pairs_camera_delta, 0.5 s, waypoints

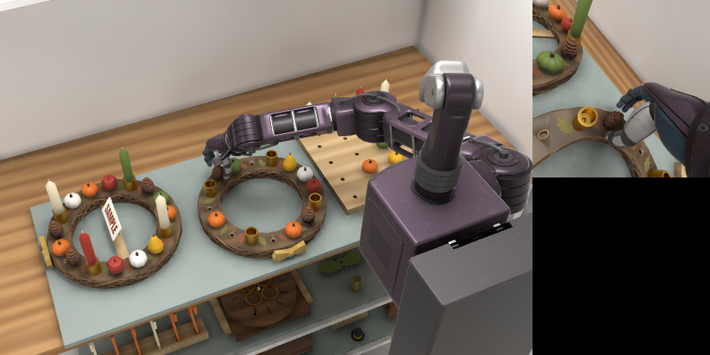R -111 -22 1593, -3 70 72, -62 -57 54, 44, tips 13 11 104, 19 67 105, 5 67 105, -8 34 53, -18 33 49. Base. Camera 2074, -1 -69 -72

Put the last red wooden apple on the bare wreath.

position x=+72 y=-69 z=-23 rotation rx=+0.1 ry=+3.4 rz=+2.9 grip=+1 thumb thumb_x=+0 thumb_y=+0 thumb_z=+0 index index_x=+0 index_y=+0 index_z=+0 middle middle_x=+0 middle_y=+0 middle_z=+0 ring ring_x=+0 ring_y=+0 ring_z=+3 little little_x=+0 little_y=+0 little_z=+1 | base forward=+0 left=+0 turn_left=+0.0
